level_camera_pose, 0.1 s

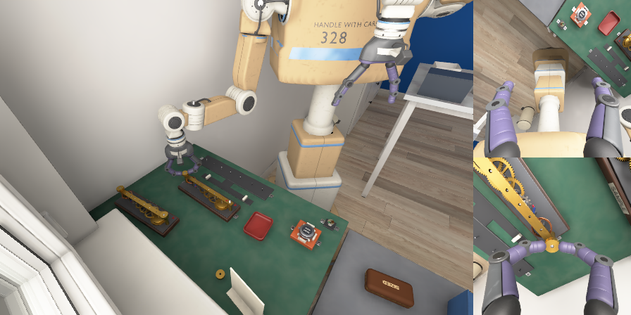R -201 559 578, 1 100 0, -98 1 -22, 18, tips 0 -17 130, 0 17 130. L 326 258 535, 0 100 0, -100 0 -5, 126, tips 0 75 146, 0 -74 147. Base. Camera 1448, -2 64 77, 100 2 0
R450640394501600500402501478018t500500500i500500500 L582564384500600500400500495126t500500500i500500500 B500500500

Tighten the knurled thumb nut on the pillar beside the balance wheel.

R450640395501600501403500524003t500514492i500477486
